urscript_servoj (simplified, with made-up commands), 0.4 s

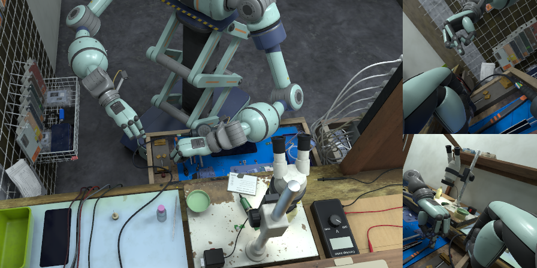R joints 63 11 -67 79 91 -36 -20, 566 179 131, -3 55 -83, 36 78 51, 0, tips 21 44 80, 17 46 124, 6 44 74, -10 40 66. L joints 4 39 3 109 75 -59 -37, 521 278 39, 30 -29 -91, -66 63 -41, 0, tips 21 -44 80, 17 -47 124, 6 -44 74, -10 -40 66. Torso joints 259. Camera 1011 662 1103, -48 -29 -83, -59 80 6
right: servoj([1.0963, 0.1991, -1.1693, 1.3709, 1.5863, -0.6240, -0.3505])
right: rq_move(255)
right: set_thumb([0.021, 0.044, 0.080])
right: set_index([0.017, 0.046, 0.124])
right: set_middle([0.006, 0.044, 0.074])
right: set_ring([-0.010, 0.040, 0.066])
left: servoj([0.0776, 0.6726, 0.0507, 1.9072, 1.3169, -1.0232, -0.6405])
left: rq_move(255)
left: set_thumb([0.021, -0.044, 0.080])
left: set_index([0.017, -0.047, 0.124])
left: set_middle([0.006, -0.044, 0.074])
left: set_ring([-0.010, -0.040, 0.066])
set_torso([0.259])

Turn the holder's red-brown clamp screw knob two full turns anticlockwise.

right: servoj([1.1198, -0.0546, -1.2227, 0.9707, 1.7221, -0.6242, -0.6883])
right: set_thumb([0.021, 0.044, 0.081])
right: set_index([0.017, 0.048, 0.124])
left: servoj([0.0776, 0.6727, 0.0506, 1.9082, 1.3168, -1.0234, -0.6397])
left: set_thumb([0.021, -0.044, 0.081])
left: set_index([0.017, -0.048, 0.125])
left: set_middle([0.006, -0.043, 0.075])
